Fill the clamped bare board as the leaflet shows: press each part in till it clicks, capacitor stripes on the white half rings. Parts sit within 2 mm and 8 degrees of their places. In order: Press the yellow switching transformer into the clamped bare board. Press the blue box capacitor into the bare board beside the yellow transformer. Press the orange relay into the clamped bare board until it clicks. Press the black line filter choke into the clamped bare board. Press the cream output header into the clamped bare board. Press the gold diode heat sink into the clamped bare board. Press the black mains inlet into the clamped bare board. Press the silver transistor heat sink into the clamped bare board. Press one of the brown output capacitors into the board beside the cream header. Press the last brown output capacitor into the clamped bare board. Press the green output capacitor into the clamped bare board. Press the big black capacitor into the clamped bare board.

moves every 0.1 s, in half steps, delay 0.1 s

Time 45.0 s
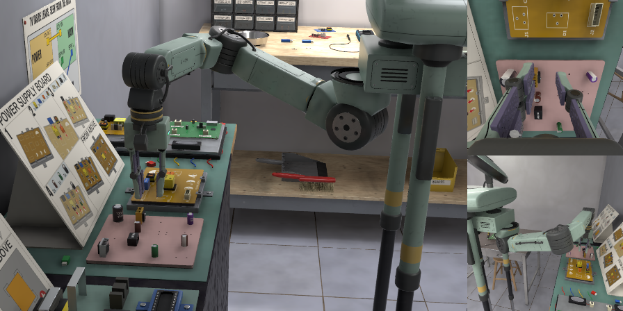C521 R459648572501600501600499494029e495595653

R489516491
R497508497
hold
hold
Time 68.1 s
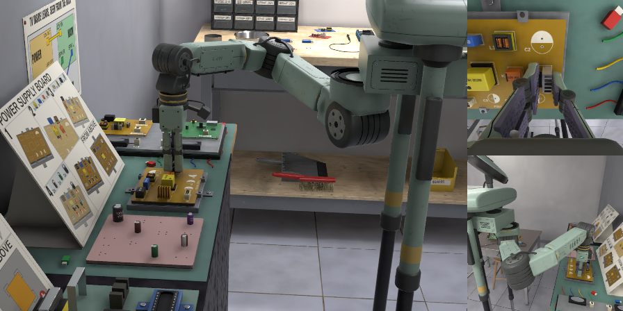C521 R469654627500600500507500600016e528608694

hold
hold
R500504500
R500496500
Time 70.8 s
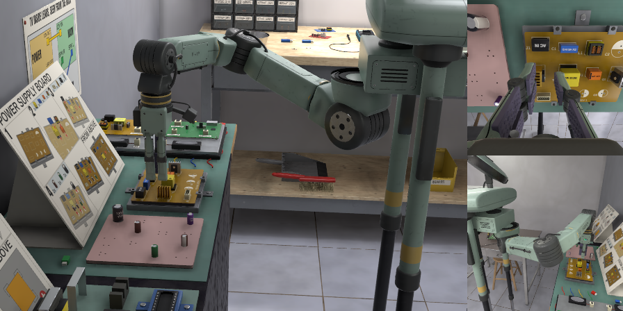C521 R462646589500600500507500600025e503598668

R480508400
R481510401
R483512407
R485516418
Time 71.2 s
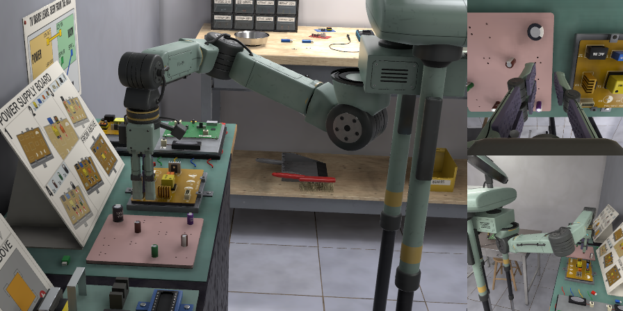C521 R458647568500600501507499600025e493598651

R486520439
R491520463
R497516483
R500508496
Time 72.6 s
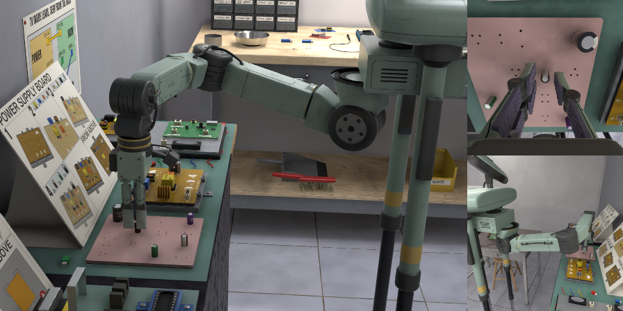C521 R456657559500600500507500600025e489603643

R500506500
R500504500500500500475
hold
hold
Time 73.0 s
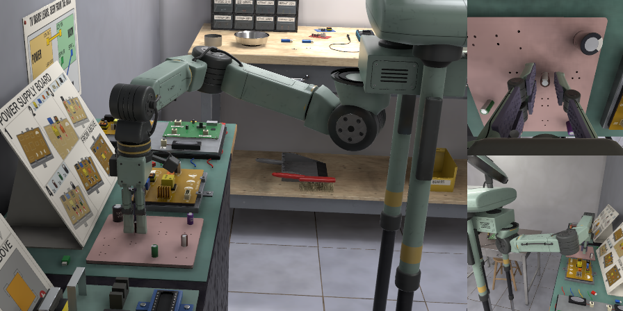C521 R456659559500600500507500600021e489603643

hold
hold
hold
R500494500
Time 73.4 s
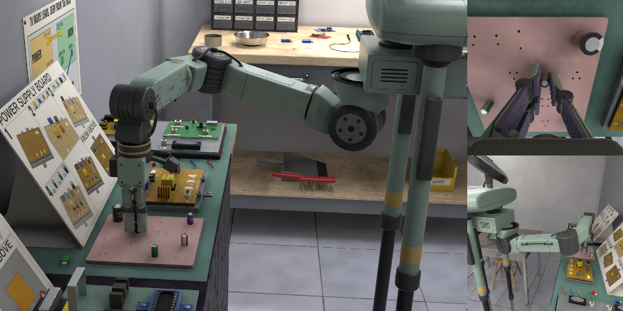C521 R456659558500600500507500600010e489603643

R500482500
R504466511500510500500
R514450531500534500500
R528444555501558498500
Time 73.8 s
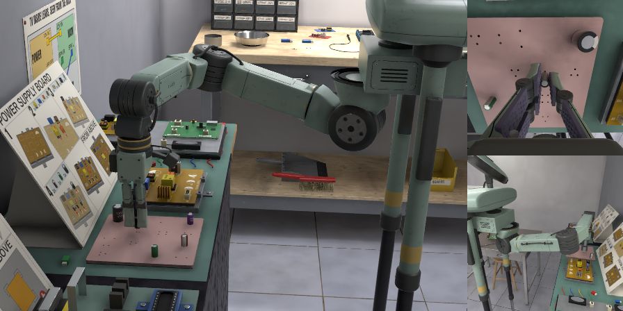C521 R457654560499600500512500599010e490599645

R537452577501580498500
R543468588501594498500
R547478594501600498500e558480588
R548486597501600498500e563490588
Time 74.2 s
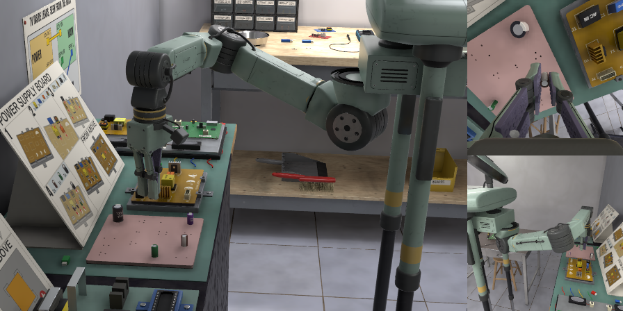C521 R465645576499600500566500575010e501592662

R548494597501600498500e571486585
R547500594501596498500e568502582
R541506583501580498500e560516571
R534514570501560498500
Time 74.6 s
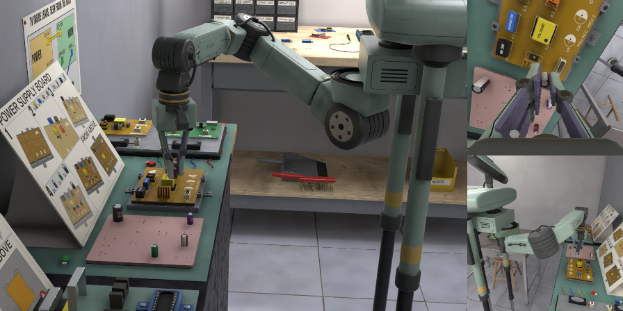C521 R475643596499600500599501515010e515592679

R522518548501534498500
R512514523501512498500
R503508508
hold
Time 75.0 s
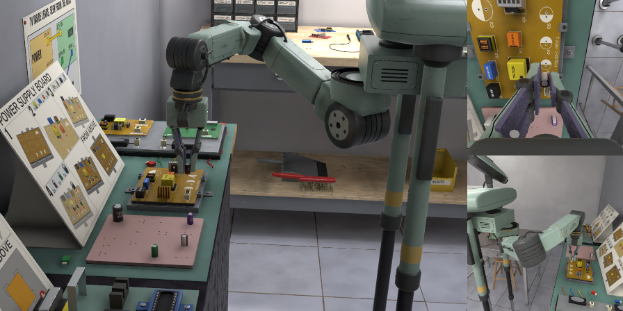C521 R479646604500600500600500494010e521593684

hold
R500500500
R500504500500502500500
R502516501500504500500
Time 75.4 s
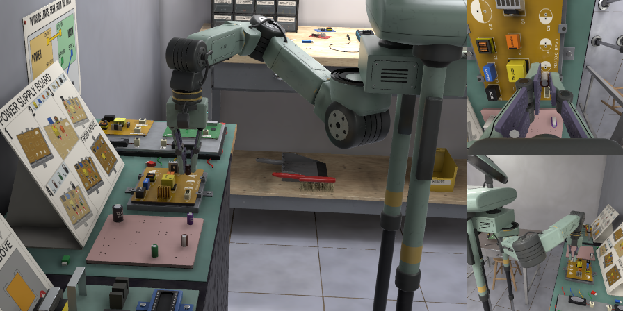C521 R479647604500600500600500493010e521593684

R502526501500506500500
R502532501500506500500
R502530501
R500522500
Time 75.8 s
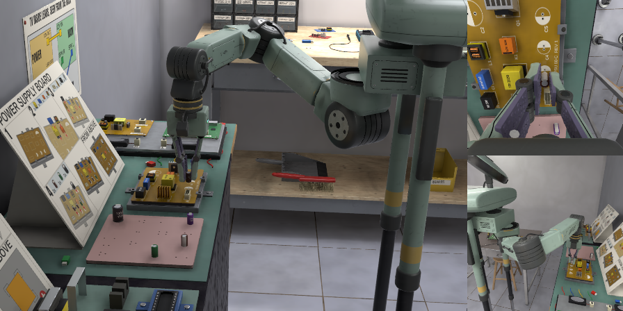C521 R479653605500600500599500490010e520595685

R500514500
R500512500
R500512500
R499516502
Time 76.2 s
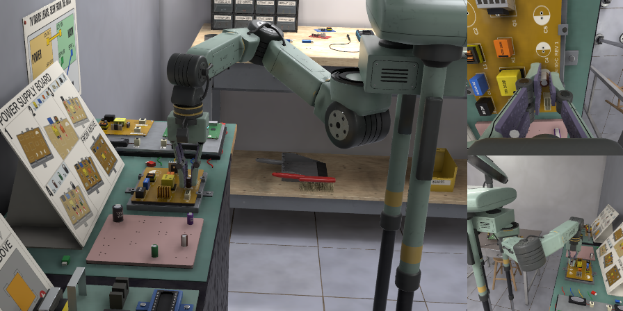C521 R479655605500600500599500489010e520596685

R499518502500500500500
hold
R499516502
R499508502
R500502500
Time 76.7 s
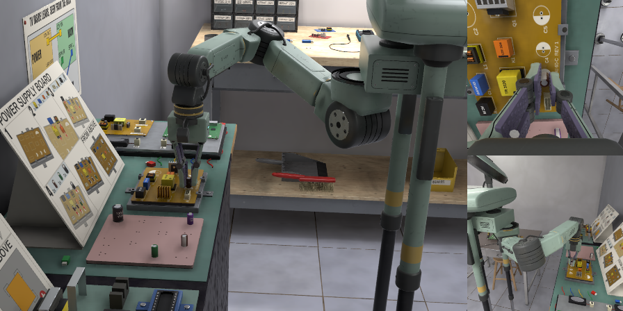C521 R479655605500600500599500489010e520596685

hold
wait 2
R499504502
hold
R499506502
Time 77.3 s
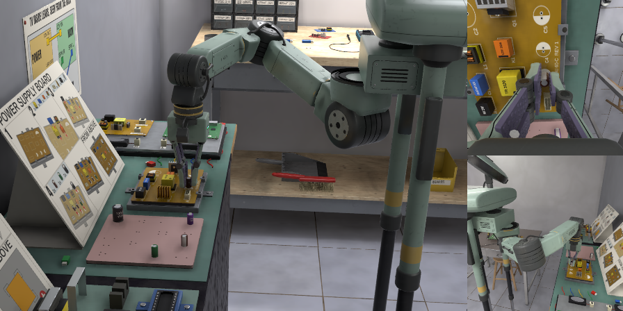C521 R479655605500600500599500489010e520596685

hold
hold
R500506500
hold
hold
R497506501
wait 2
R498506504
hold
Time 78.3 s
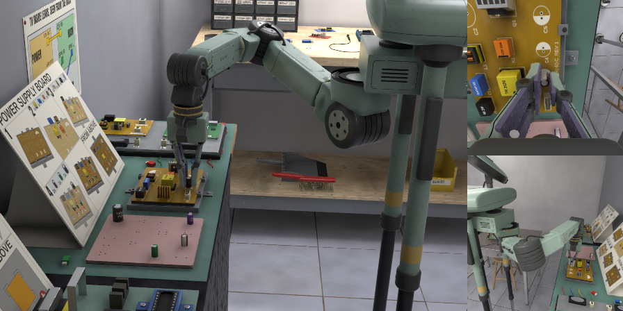C521 R479655605500600500599500489010e520596685

R500506504
R501506503
R503506503
R502506501
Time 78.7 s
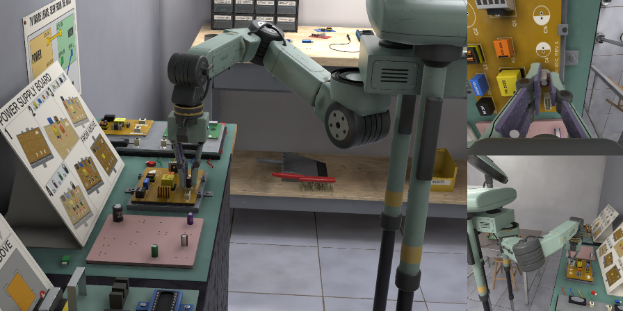C521 R479655605500600499599500489010e521596686

hold
R504506500
R503506499
R501506498
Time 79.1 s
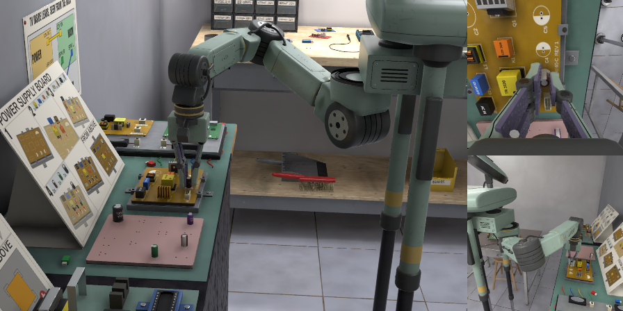C521 R479655605499600500599501489010e521596685

R500506496
hold
R499506497
R496506498
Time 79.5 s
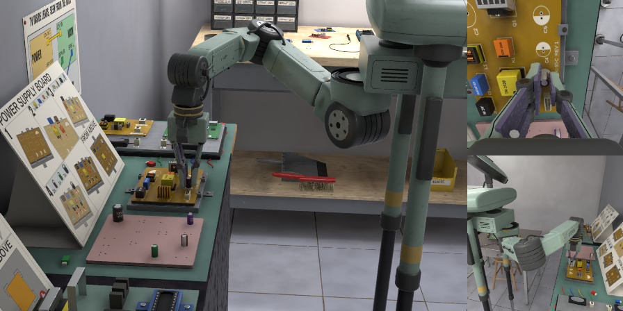C521 R479655605500600501599500489010e520595685

R495506496
R495506497
R494506499
hold
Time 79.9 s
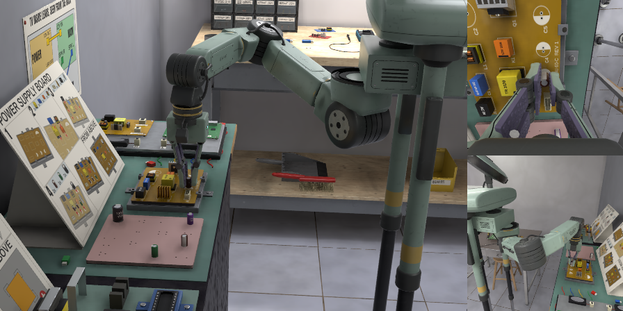C521 R479655605501600501599499489010e520596685

R495506502
R494504504
hold
R494506504
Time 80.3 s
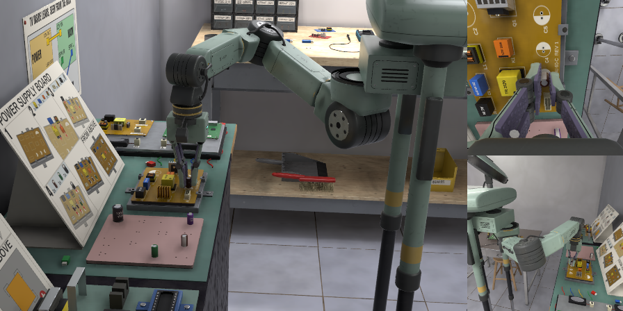C521 R479655605501600500599499489010e520596685

R497506507
hold
R498506508
R501506507
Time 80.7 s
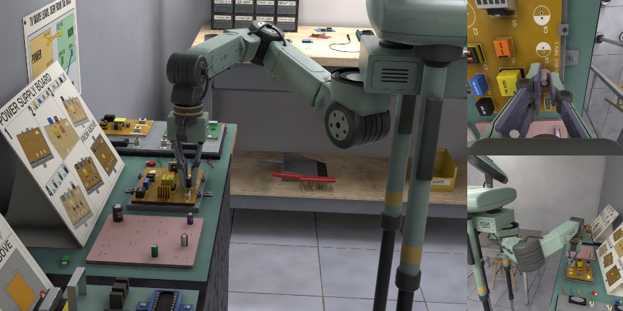C521 R479655605501600499599499489010e521596686

hold
R503506508
R506506507
hold
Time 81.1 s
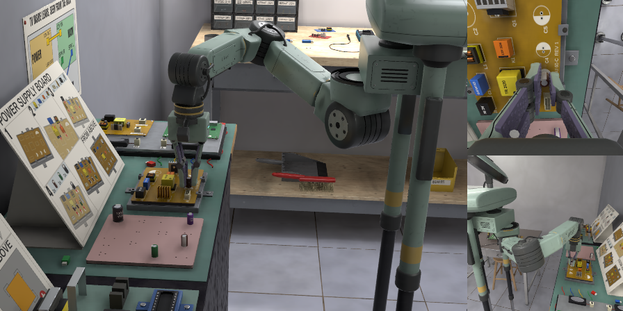C521 R479655605499600499599501489010e521596686

R505506503
R502506501
R501508498503498497500
R499506497
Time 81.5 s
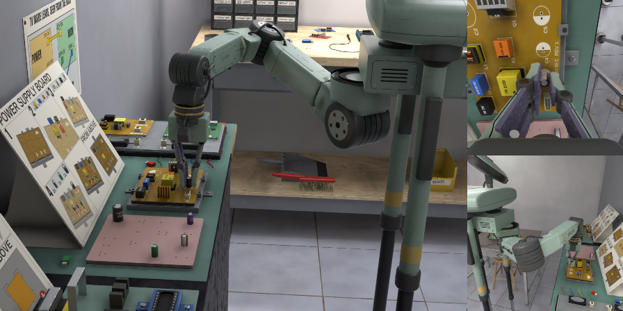C521 R479655605499600500599501489010e521596685

R497506497501498498500
hold
hold
R498506499497498501500
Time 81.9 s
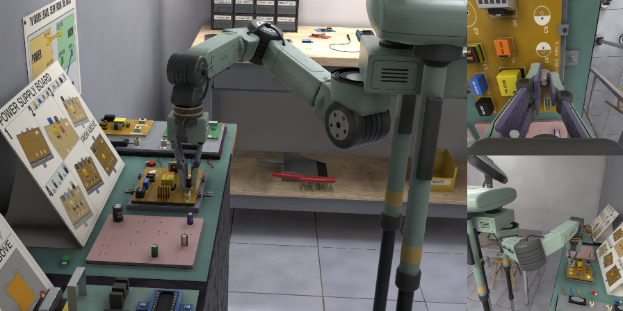C521 R479655605501600501599500490010e520596685

R497506497
R498506495
R497506492
R495506491
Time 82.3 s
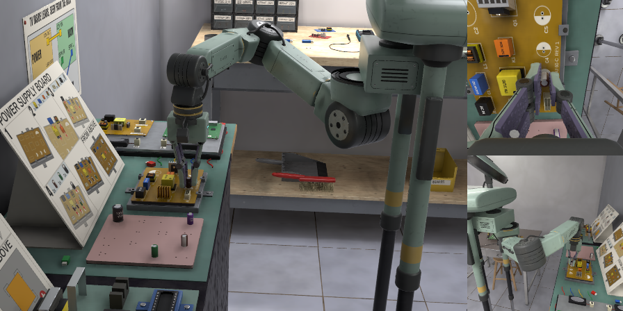C521 R479655605501600501600500490010e520596685

hold
R493506490
R496506494499498502500
R498506499500498500500
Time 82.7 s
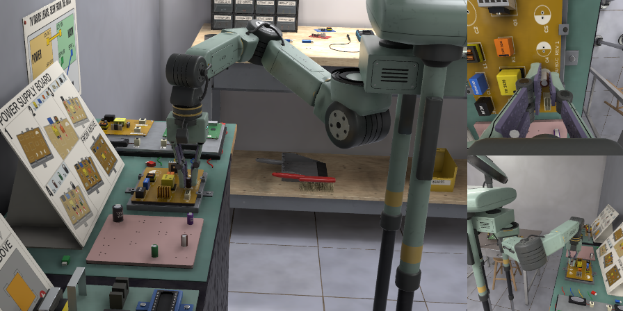C521 R479655604501600502600499491010e519595684

R500508500500498500500
R500508500503500499500
R500510500
R500512500
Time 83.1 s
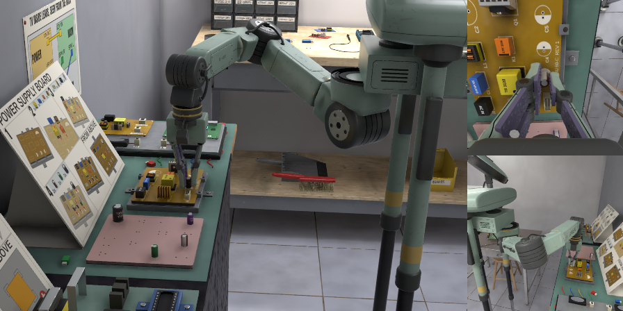C521 R479655604501600503600499491010e519595683

R500514500501498498500
R500516500
hold
hold
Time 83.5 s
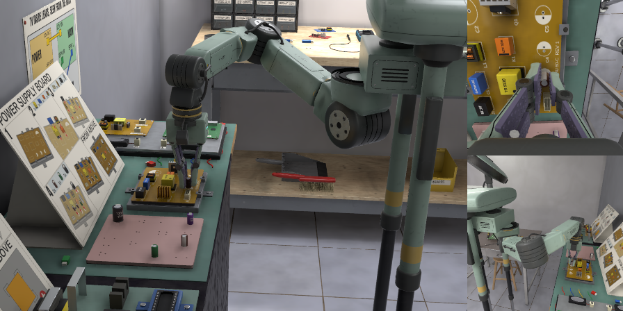C521 R479655604501600503600499491010e518595683

R498502499500500500500
hold
hold
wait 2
R499496502495500502500
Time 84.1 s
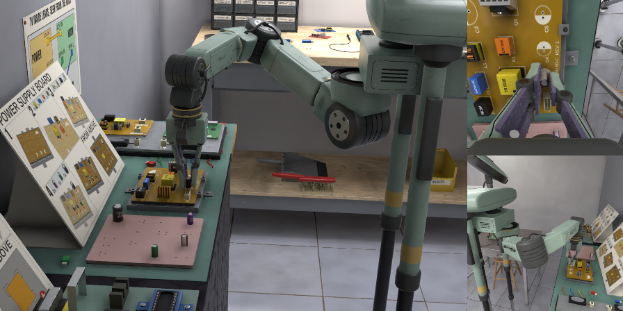C521 R479655604502600504600499491010e518595683

R501492503492500503500
R501486503494508504500
R500486500499516502500
R500488500500520500500
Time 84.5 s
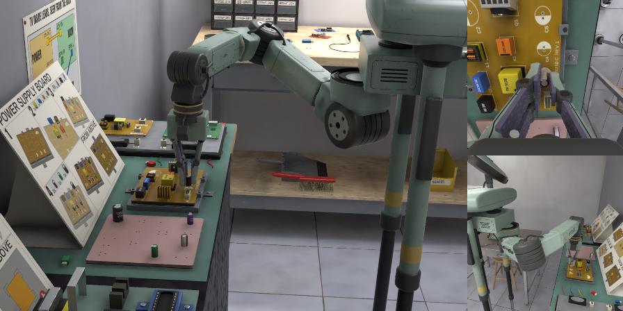C521 R479653605500600500599500487010e521594685

R500492500501518498500
R500496500500512500500
R500498500
hold
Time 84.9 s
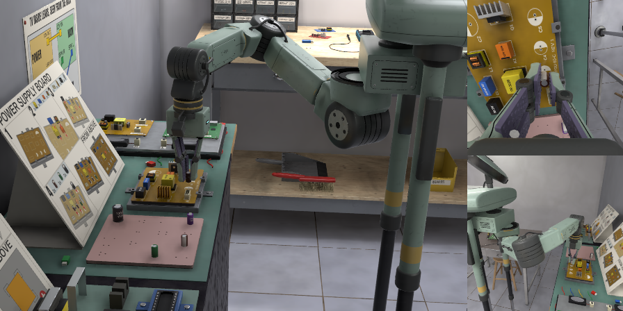C521 R479651604500600500597500476010e522593685

hold
R500504500
R500508500501502498500
R500512500
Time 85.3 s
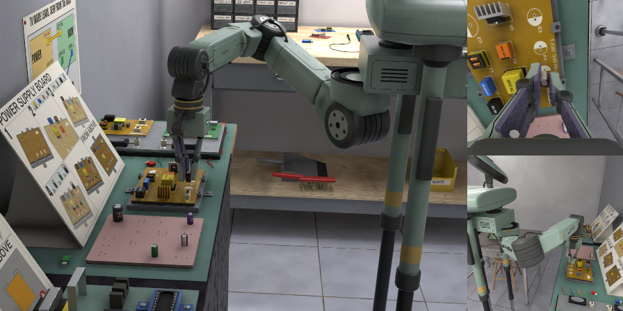C521 R479652605500600500597500476010e521593685

R500512500
R500512500
R500512500
R501512498
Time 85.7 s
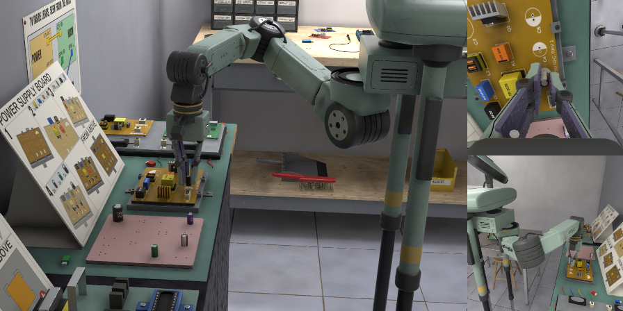C521 R479654605501600500597500476010e521594685

R501514498
R500514500
R500516500
hold
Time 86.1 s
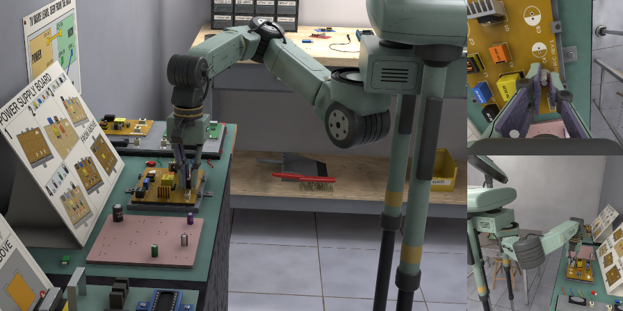C521 R479655604500600500597500476010e521594685

hold
R500506500
R500498500
hold
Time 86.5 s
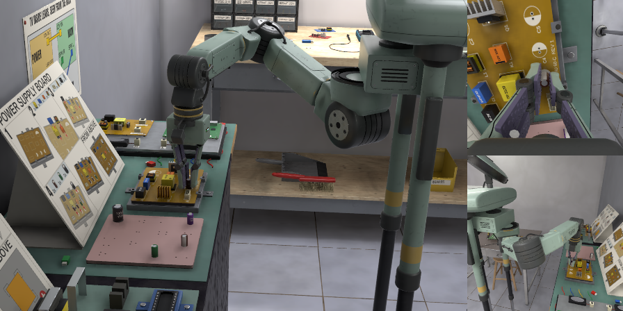C521 R479655604500600500597500476010e521594685

hold
R500498500500500500510
R500498500500500500509
hold
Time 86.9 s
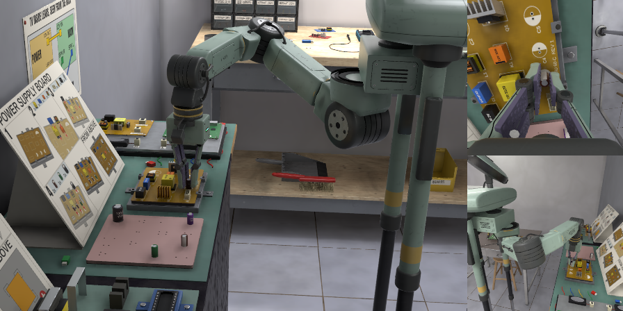C521 R479655604500600500597500476016e521594685

hold
R500498500
R500488500
R501476498500500500506
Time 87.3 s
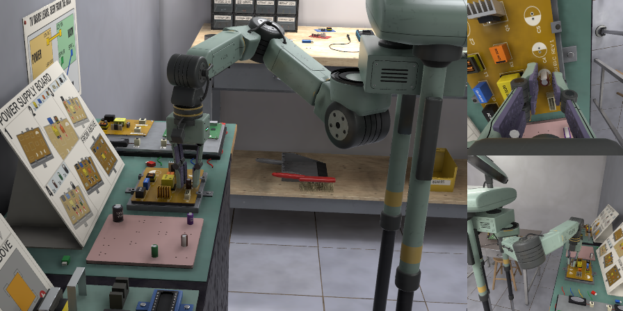C521 R479654604500600500597500476019e521594685

R501464478500498500500
R500458456500494500500
R500468428500486500500e440510453
R501482406500480500500e422520436
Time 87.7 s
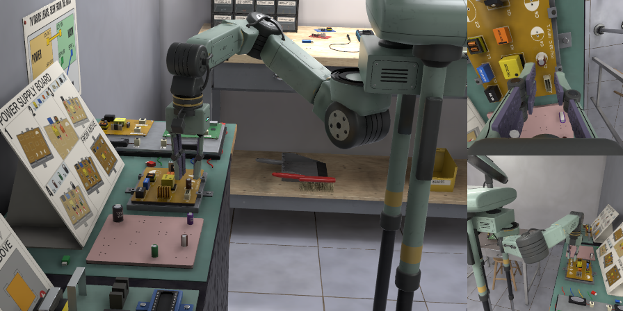C521 R480646596500600500598500480025e515592679

R503494393500476500500
R503498393500474500500
R503500393500474500500
R502504395500474500500
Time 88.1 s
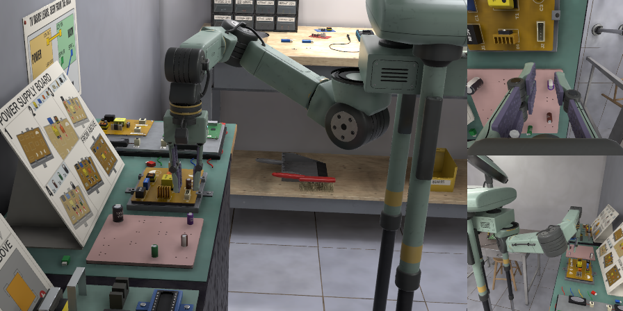C521 R480645574501600501600499498025e500592661

R503508393500474500500
R503512398497476501500
R501518410497480501500
R500522428497486501500
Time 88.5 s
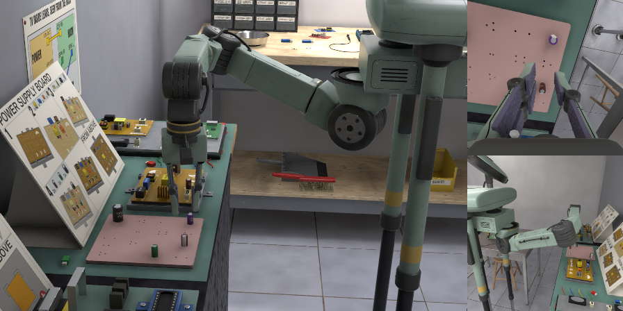C521 R481648553501600501599499516025e491593642

R501522450499492502500
R500518476
R500510491
R501504498498500499500
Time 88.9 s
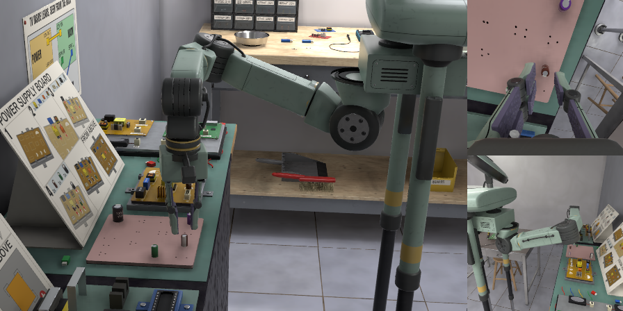C521 R481651545500600501598500519025e489594635

R500502500
hold
hold
hold
R500506500
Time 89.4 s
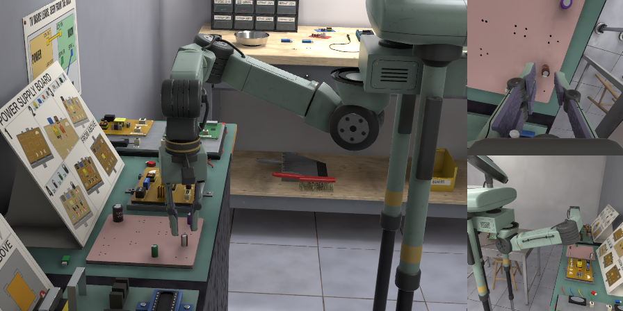C521 R481652545500600500598500519025e489594635

R499514502
R499524502
R500530500
R500524500
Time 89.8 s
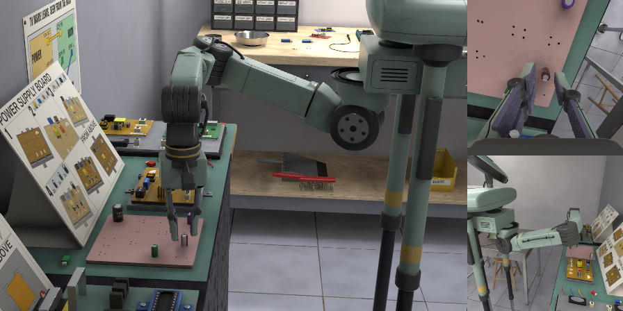C521 R481656545500600500598500519025e488596636

R500516500
R500508500
R500504500500500500475
hold
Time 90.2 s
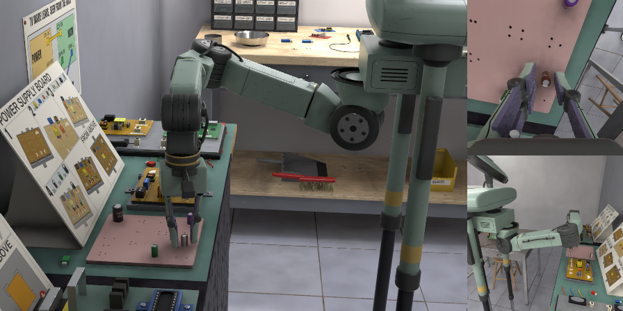C521 R481659546500600500598500519024e488598636

R500500500
hold
hold
hold
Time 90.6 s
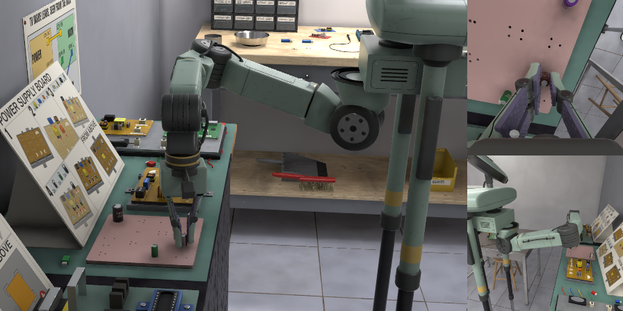C521 R481659546500600500598499519011e488598636

R500498500
R500488500
R500476504500504500500
R499464526500522500500
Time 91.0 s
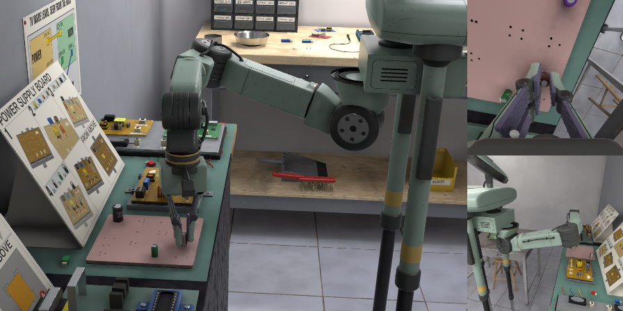C521 R481656546500600500598500518010e488596636

R500458548500542500500
R498464561500566500500e524482557
R498472563501582498500e521498556
R500480562501590498500e525494556
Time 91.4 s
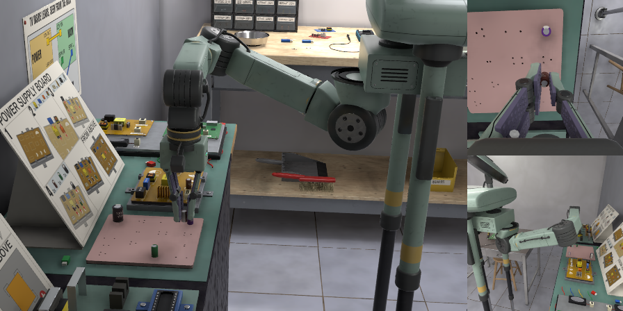C521 R480648557500600499597500474010e493593647

R500484562503592499500e525496556
R499486564503592499500e525502556
R498488563501592498500e532492554
R499490564500594500500e532500554
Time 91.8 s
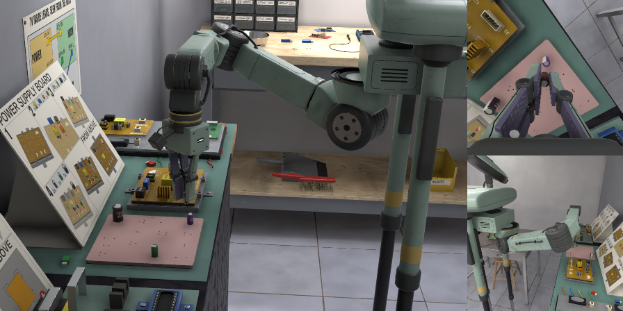C521 R480645571501600500559499420010e499592659

R499490565502594501500e534504555
R499492565500594500500e542492552
R499494565501594498500e541494550
R499494565501594498500e537504548
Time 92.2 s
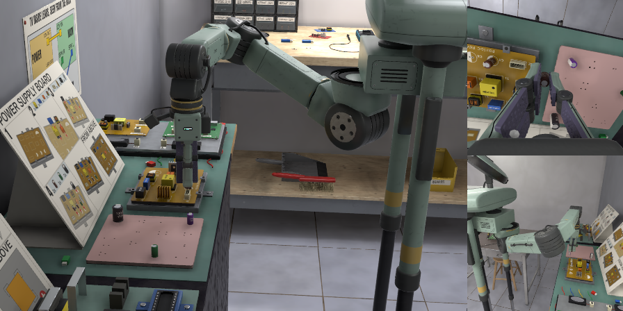C521 R480644584500600499495499400010e508591671

R499498565501594498500e545496547
R499500564503590499500e552482544
R499502564502592501500e544502542
R499506565500594500500e546510543
